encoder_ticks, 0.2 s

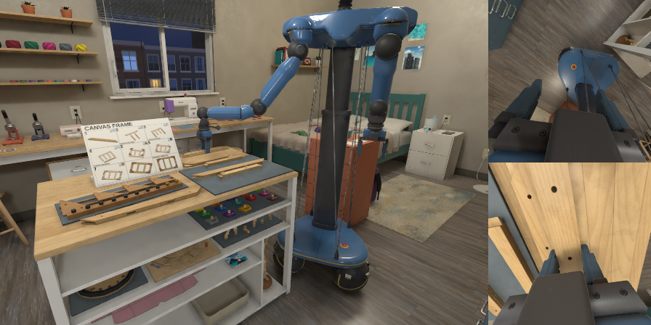R joints 64 29 62 1 -92 -35, 312 -688 59, 1 1 -100, -49 -87 -2, 40. L joints -4 -32 138 0 -107 4, 235 205 115, 0 0 -100, 0 -100 0, 94. Torso joints 747. Base. Camera 1578 124 472, -87 -38 -31, -40 92 -1
2779,2381,2752,2057,1006,1651,40,2007,1687,3622,2049,835,2089,94,747,0,0,2048

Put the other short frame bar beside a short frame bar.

2791,2414,2642,2055,1090,1638,0,2010,1687,3621,2049,835,2086,94,747,0,0,2048
